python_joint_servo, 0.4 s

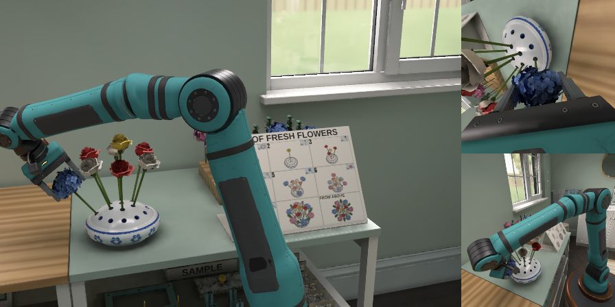R joints -71 12 93 -28 96 45, 385 566 926, 32 -46 -83, -37 75 -56, 76. Base. Camera -901 122 1423, 95 0 -30, 0 -100 -1
arm.servo_j([-1.232, 0.203, 1.627, -0.490, 1.669, 0.794])
arm.gripper.move(0.076)
base.move(0.000, 0.000, 0.000)

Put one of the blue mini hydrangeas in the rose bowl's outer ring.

arm.servo_j([-1.232, 0.202, 1.629, -0.490, 1.668, 0.794])
arm.gripper.move(0.088)
